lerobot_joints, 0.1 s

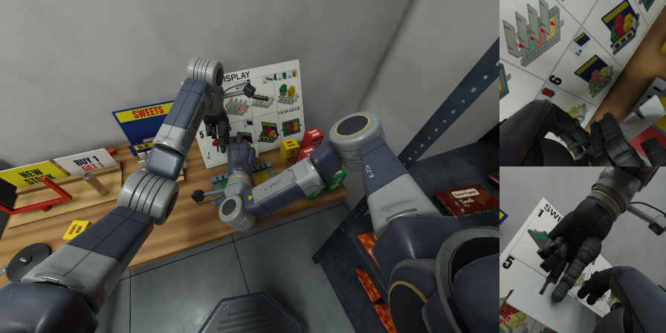R joints 10 76 -124 95 -10 -102 123, 556 -44 120, 76 -13 -64, 63 -11 77, 65, tips 15 7 124, 24 87 126, 6 87 125, -10 41 64, -22 40 56. L joints -14 68 -19 43 18 -104 20, 575 -3 130, -53 6 -85, -84 12 53, 0, tips 16 -39 124, 23 -54 126, 6 -53 125, -10 -43 56, -22 -42 51. Torso joints 540. Base. Camera 109 -12 615, 61 -10 -79, -16 -99 0
{"right_j1.pos": 9.7, "right_j2.pos": 75.6, "right_j3.pos": -124.1, "right_j4.pos": 95.1, "right_j5.pos": -9.8, "right_j6.pos": -101.7, "right_j7.pos": 122.8, "right_grip.pos": 67, "right_thumb_x.pos": 14.9, "right_thumb_y.pos": 6.9, "right_thumb_z.pos": 124.5, "right_index_x.pos": 23.5, "right_index_y.pos": 86.5, "right_index_z.pos": 125.5, "right_middle_x.pos": 5.8, "right_middle_y.pos": 87.0, "right_middle_z.pos": 125.3, "right_ring_x.pos": -10.2, "right_ring_y.pos": 40.8, "right_ring_z.pos": 63.5, "right_little_x.pos": -22.0, "right_little_y.pos": 39.6, "right_little_z.pos": 56.2, "left_j1.pos": -14.2, "left_j2.pos": 68.0, "left_j3.pos": -19.1, "left_j4.pos": 43.4, "left_j5.pos": 17.5, "left_j6.pos": -104.0, "left_j7.pos": 20.0, "left_grip.pos": 0, "left_thumb_x.pos": 15.6, "left_thumb_y.pos": -38.9, "left_thumb_z.pos": 124.0, "left_index_x.pos": 23.5, "left_index_y.pos": -53.9, "left_index_z.pos": 125.5, "left_middle_x.pos": 5.9, "left_middle_y.pos": -53.1, "left_middle_z.pos": 124.9, "left_ring_x.pos": -10.0, "left_ring_y.pos": -43.0, "left_ring_z.pos": 55.9, "left_little_x.pos": -21.8, "left_little_y.pos": -41.6, "left_little_z.pos": 51.3, "t1.pos": 540.4, "forward.pos": 0.0, "left.pos": 0.0, "turn_left.pos": 0.0}

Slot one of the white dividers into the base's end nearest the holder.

{"right_j1.pos": 9.7, "right_j2.pos": 75.6, "right_j3.pos": -124.1, "right_j4.pos": 95.1, "right_j5.pos": -9.8, "right_j6.pos": -101.7, "right_j7.pos": 122.8, "right_grip.pos": 67, "right_thumb_x.pos": 14.4, "right_thumb_y.pos": 6.2, "right_thumb_z.pos": 124.4, "right_index_x.pos": 23.5, "right_index_y.pos": 86.5, "right_index_z.pos": 125.5, "right_middle_x.pos": 5.8, "right_middle_y.pos": 86.1, "right_middle_z.pos": 125.0, "right_ring_x.pos": -10.2, "right_ring_y.pos": 40.6, "right_ring_z.pos": 66.4, "right_little_x.pos": -20.9, "right_little_y.pos": 39.7, "right_little_z.pos": 59.5, "left_j1.pos": -14.2, "left_j2.pos": 68.0, "left_j3.pos": -19.0, "left_j4.pos": 43.4, "left_j5.pos": 17.6, "left_j6.pos": -104.1, "left_j7.pos": 20.0, "left_grip.pos": 0, "left_thumb_x.pos": 17.4, "left_thumb_y.pos": -50.1, "left_thumb_z.pos": 119.6, "left_index_x.pos": 22.4, "left_index_y.pos": -49.0, "left_index_z.pos": 123.7, "left_middle_x.pos": 6.1, "left_middle_y.pos": -48.8, "left_middle_z.pos": 123.1, "left_ring_x.pos": -10.1, "left_ring_y.pos": -43.3, "left_ring_z.pos": 55.7, "left_little_x.pos": -21.1, "left_little_y.pos": -40.7, "left_little_z.pos": 52.1, "t1.pos": 540.4, "forward.pos": 0.0, "left.pos": 0.1, "turn_left.pos": 0.0}
